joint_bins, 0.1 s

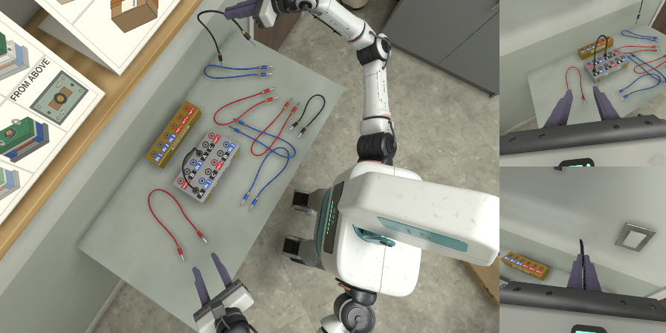R joints 123 78 -89 85 -96 65 9, 589 -536 377, 87 -4 -50, -4 -100 0, 4. L joints 83 61 -36 116 -84 91 16, 467 211 317, 54 -46 -71, -64 -77 0, 50. Torso joints 325. Base. Camera 372 87 1085, 6 -22 -97, -97 -23 0

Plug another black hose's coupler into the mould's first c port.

128 128 128 128 128 128 128 0 128 128 128 128 128 128 128 100 128 128 128 128
